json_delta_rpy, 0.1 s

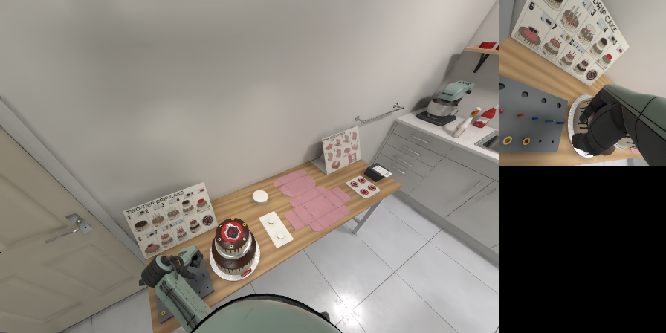R 331 316 953, -9 -34 -94, 95 26 -18, 15, tips 20 32 149, 21 80 151, 8 52 89, -13 48 80. Base. Head 13 42. Camera 111 19 1816, 72 17 -67, 22 -97 0

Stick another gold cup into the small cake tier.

{"arm": {"position": {"x": -16.3, "y": 3.8, "z": -17.3}, "rotation": {"roll": -0.2, "pitch": -2.3, "yaw": -4.1}}}
